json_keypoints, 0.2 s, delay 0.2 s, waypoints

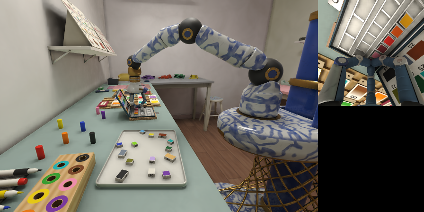R 599 -242 19, 1 0 -100, 98 18 1, 2, tips 0 -9 132, 8 5 132, -8 5 132. Base. Camera 503 592 277, -4 -96 -29, -100 4 0
{"arm": {"points": [598.6, -242.1, 138.7, 588.3, -244.2, 18.6, 610.4, -240.2, 18.8], "thumb": [0.0, -9.2, 131.7], "index": [7.8, 4.6, 131.6], "middle": [-8.1, 4.7, 131.8]}, "base": [0.0, 0.0, 0.000]}

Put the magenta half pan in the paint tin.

{"arm": {"points": [597.7, -237.3, 148.4, 572.3, -242.1, 28.3, 624.0, -232.5, 28.5], "thumb": [0.0, -26.2, 133.7], "index": [23.8, 13.6, 133.6], "middle": [-23.1, 13.7, 132.8]}, "base": [-0.1, 0.1, 0.000]}
